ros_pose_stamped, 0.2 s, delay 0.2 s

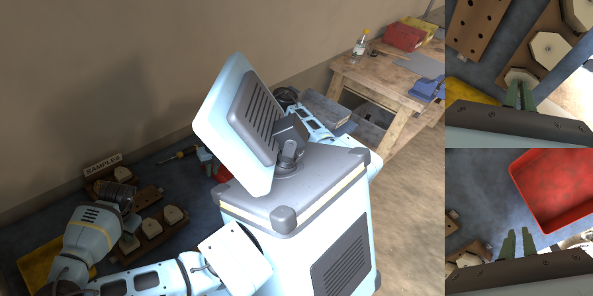R 421 -35 99, 0 1 -100, -30 -95 0, 15. L 390 342 73, 0 0 -100, -92 -40 0, 9. Base. Camera -166 515 973, 52 -52 -68, -66 -75 7
right_pose: {position: {x: 0.4214, y: -0.0353, z: 0.0985}, orientation: {x: -0.988, y: 0.154, z: 0.002, w: 0.002}}
right_gripper: {position: 0.0153}
left_pose: {position: {x: 0.3901, y: 0.3416, z: 0.0732}, orientation: {x: 0.837, y: -0.547, z: -0.002, w: 0.001}}
left_gripper: {position: 0.0085}
base: {forward: 0.0000, left: 0.0000, turn_left: 0.000}

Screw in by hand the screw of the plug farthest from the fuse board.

left_pose: {position: {x: 0.3900, y: 0.3416, z: 0.0730}, orientation: {x: 0.806, y: -0.591, z: -0.002, w: 0.000}}
left_gripper: {position: 0.0003}
